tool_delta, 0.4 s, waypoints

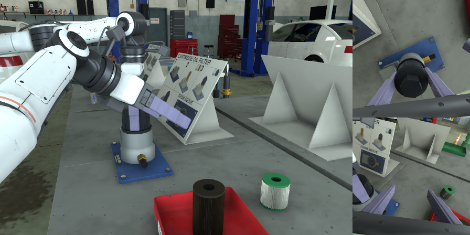R -18 184 588, 63 58 53, 64 0 -77, 92. L -115 243 737, -1 100 0, 4 0 -100, 75. Camera 361, 0 30 95, 100 1 0

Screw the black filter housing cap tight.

R500500500 L500500500501501501514
